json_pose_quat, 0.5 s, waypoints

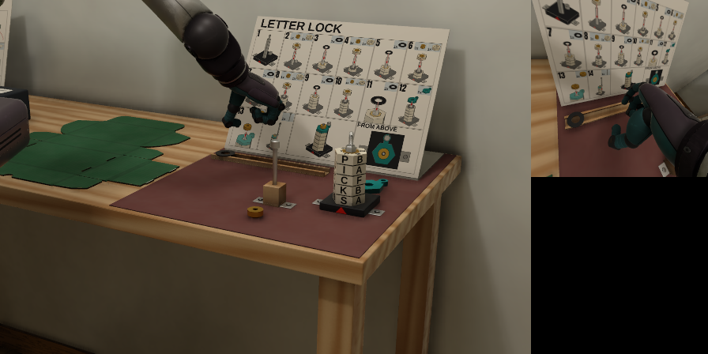R 378 -446 87, 30 13 -95, 43 -90 1, 28, tips 16 17 107, 16 76 107, 6 43 75, -10 40 66, -21 39 60. Base. Camera -1031 -537 465, 95 4 -32, 5 -100 1
{"arm": {"position": [0.378, -0.446, 0.087], "rotation": [0.033, -0.962, -0.216, -0.162], "gripper": 0.028, "thumb": [0.016, 0.017, 0.107], "index": [0.016, 0.076, 0.107], "middle": [0.006, 0.043, 0.075], "ring": [-0.010, 0.040, 0.066], "little": [-0.021, 0.039, 0.060]}, "base": [0.000, 0.000, 0.000]}

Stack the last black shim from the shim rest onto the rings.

{"arm": {"position": [0.446, -0.380, 0.036], "rotation": [0.014, -0.984, -0.091, -0.155], "thumb": [0.016, 0.017, 0.106], "index": [0.016, 0.077, 0.107], "ring": [-0.010, 0.040, 0.067]}, "base": [0.000, 0.000, 0.001]}
